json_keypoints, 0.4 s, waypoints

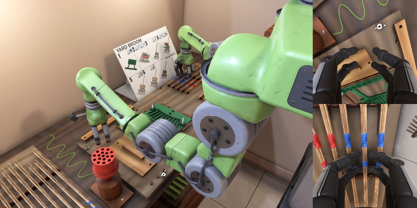R 621 -469 41, 0 0 -100, 100 1 0, 14, tips 18 -15 147, 18 15 147, -18 15 147, -18 -14 147. L 558 190 98, -3 1 -100, 87 -49 -3, 30, tips 18 23 147, 18 -23 147, -18 -23 147, -18 23 146. Base. Camera -34 554 748, 52 -61 -60, -77 -64 -2
{"right": {"points": [620.7, -468.8, 161.3, 604.5, -469.2, 41.3, 638.0, -468.9, 41.4], "thumb": [18.4, -15.0, 147.1], "index": [18.4, 14.6, 146.8], "middle": [-18.4, 14.6, 146.8], "ring": [-18.4, -14.4, 146.6]}, "left": {"points": [561.1, 188.7, 218.3, 579.3, 177.6, 97.6, 536.2, 202.2, 99.1], "thumb": [18.4, 22.9, 146.9], "index": [18.4, -22.8, 146.6], "middle": [-18.4, -23.5, 146.6], "ring": [-18.4, 22.6, 146.5]}, "base": [0.0, 0.0, 0.000]}

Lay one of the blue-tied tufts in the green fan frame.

{"right": {"points": [621.0, -468.4, 158.7, 602.4, -468.6, 38.7, 640.1, -468.3, 38.8], "thumb": [18.4, -14.9, 147.1], "index": [18.4, 18.5, 147.6], "middle": [-18.4, 18.6, 148.4], "ring": [-18.4, -19.4, 146.8]}, "left": {"points": [532.2, 172.4, 217.0, 554.1, 177.8, 96.5, 504.5, 170.5, 97.6], "thumb": [18.4, 23.4, 147.3], "index": [18.4, -23.3, 147.0], "middle": [-18.4, -23.7, 146.6], "ring": [-18.4, 22.5, 146.5]}, "base": [0.1, -0.1, 0.000]}
